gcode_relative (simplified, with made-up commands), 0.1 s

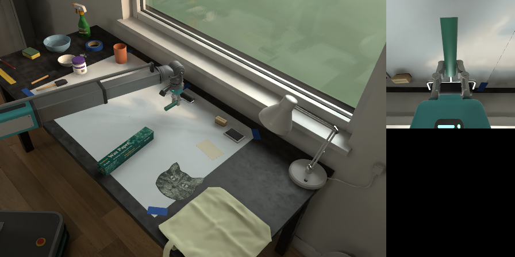R 880 527 96, 0 -1 -100, -75 66 0, 21. Camera 921 -892 1196, 3 74 -67, 100 0 4

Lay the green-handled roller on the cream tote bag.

G91 G1 X2.0 Y-8.3 Z0.3 A0.0 B0.0 C0.0 S1.1
